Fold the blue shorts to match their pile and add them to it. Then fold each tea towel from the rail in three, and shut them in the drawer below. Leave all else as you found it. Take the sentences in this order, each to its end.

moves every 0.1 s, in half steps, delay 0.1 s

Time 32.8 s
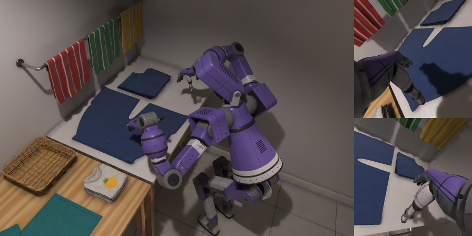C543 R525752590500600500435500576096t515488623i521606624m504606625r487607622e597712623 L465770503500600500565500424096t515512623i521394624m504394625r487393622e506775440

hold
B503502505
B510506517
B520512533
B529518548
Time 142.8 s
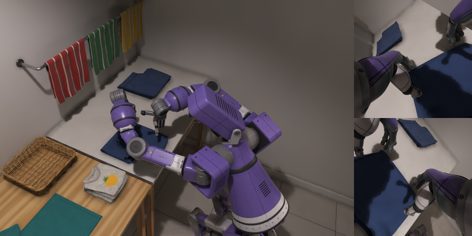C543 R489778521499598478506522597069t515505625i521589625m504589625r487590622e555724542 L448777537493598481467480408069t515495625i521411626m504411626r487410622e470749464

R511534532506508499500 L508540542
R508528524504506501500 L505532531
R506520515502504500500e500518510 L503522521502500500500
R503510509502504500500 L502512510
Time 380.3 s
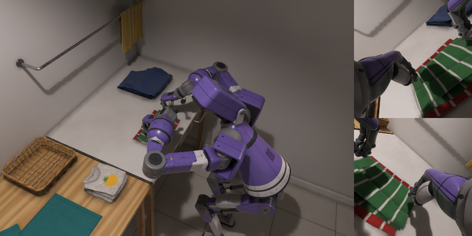C543 R499781565493600503404492528000t513540624i521549625m504550625r487552622e577741613 L478781523493600503582508444000t515457624i521447625m504449625r487449621e488740432

R507510497497500493500t501493500i501512501m500510500r500508500 L502512498497498493500t500509500i500493500m500492500r500491500
R505510497497502493500t500497500i500508501m500504500r500503500 L502512498497498491500t501506501i500496500m500495501r500495500
R504510499497502493500t500493500i500509499m500507500r500507500 L502510500497500493500t501508501i500493500m500492501r500492500e500494502
R507512497497500493500t500497500i499503499m500503500r500503500e500498500 L500508500497500493500t500504500i500497500m500496500r500496500
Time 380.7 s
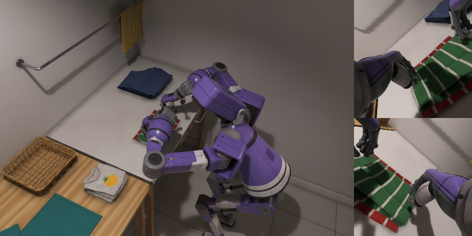C543 R500783565498600501404498529008t514535624i522560626m504557625r487558621e576741613 L479783522498600501583502444008t515465624i521441625m504441625r487441621e488740433

R507510497497500493500t501493500i500506499m500508500r500508500e500496500 L502508500495498493500t500507500i500494500m500494500r500493500
R507510497497500493500t501497501i500503500m500504501r500503500e500498500 L502510498495498493500t500502500i500498500m500498500r500498500
R505512497497500491500t500494501i500506500m500507501r500507500 L500512498497500493500t500506500i500494500m500494500r500494500
R505510497497502491500t500497500i499503500m500503500r500503500 L500510500497500493500t500503500i500497500m500497500r500497500
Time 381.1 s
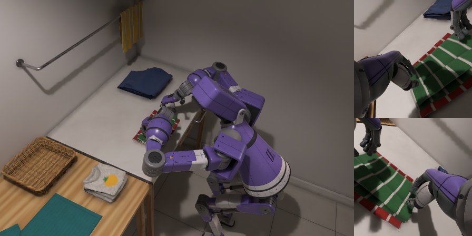C543 R501785564502600499404502529020t515529624i522564626m504564625r487564621e576741613 L479785522502600498583497445018t515470624i521437625m504437625r487436621e487739434

R505510497497502493500t500494500i499505500m500506500r500506500 L502510498497500493500t500506500i500494500m500494500r500494500
R506510499497500493500 L502510500497498493500
R504514499497500495500i500503500 L502514498
R502516498 L502516498t500502500
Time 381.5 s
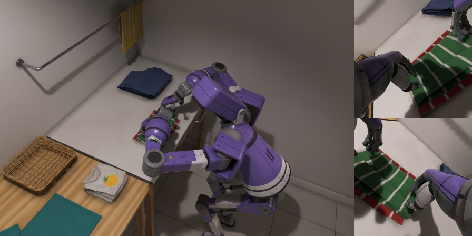C543 R503788563508600496405508530032t515523624i521570626m504570626r487570622e575742613 L480788522507600496583492446030t515476624i521430625m504430625r487429621e487741434

R502516498 L502516498i500499500
R502516498 L502516500
R502516500 L502516500
R502516500 L502518498
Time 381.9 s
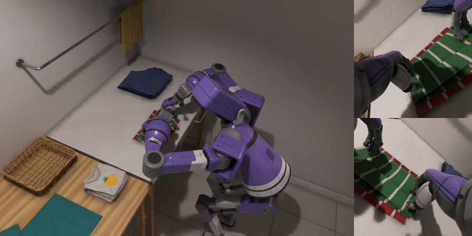C543 R503791563508600496405508530033t515523624i521570626m504571626r487571622e575743613 L480791522507600496584492446032t515477624i521430625m504430625r487429621e487742434

R502516500 L502516498
R502516498 L502514498
L502510500
L500504500
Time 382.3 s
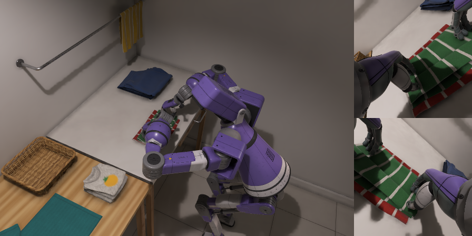C543 R504794563508600496405509530033t515523624i521570626m504571626r487571622e576745613 L481794521507600496584492446032t515477624i521430625m504430625r487429621e487744434

hold
R500502500t501501500
Rt500504500i500497500m500497500r500497500 Lt500497500i500503500m500503500r500503500
Rt501509498i500495499m501497499r500494500 Lt501496500i500502500m500502500r500506500
Rt501517496i500490498m501495498r500494500 Lt501486497i499507498m501504499
Rt501518495i500489497m500494498r500495500 Lt500498500i500502500m500501500r500502500
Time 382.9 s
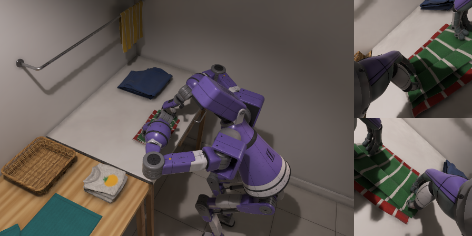C543 R504794563508600496405509530023t516529623i521567625m504568625r487566622e576745613 L481794521507600496584492446026t515473624i521432625m504432625r487433621e487744434

Rt501516495i500490497m500494498 Lt500493498i500505499m500503499r500503500
Rt502517493i500490496m500493498r500497500 Lt499504501i500499501m500502500r500501500
Rt501510496i500493498m500495499r500497500 Lt500499500i500501500m500501500r500503500
Rt501505499i499495499m500498500r500497500 Lt501488497i500506498m500504499
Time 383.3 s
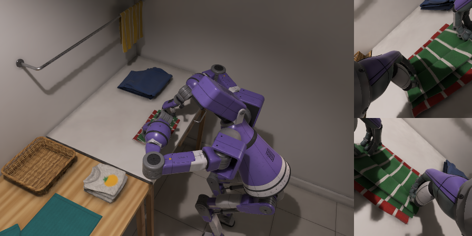C543 R504794563508600496405509530000t516546619i521558623m504561623r487562622e576745613 L481794521507600496584492446017t515467623i521436625m504435625r487436621e487744434

Rt500497502i499498500m500500501r500497500 Lt500499500i500501500m500501500
Rt500494503i500499500r500497500 Lt501492498i500505499m500503499r500502500
Ri500499500m500500501r500497500 Lt499506503i500497502m500501501r500501500
Rt500496502m500500501 Lt500504502i500498501m500499501r500502500
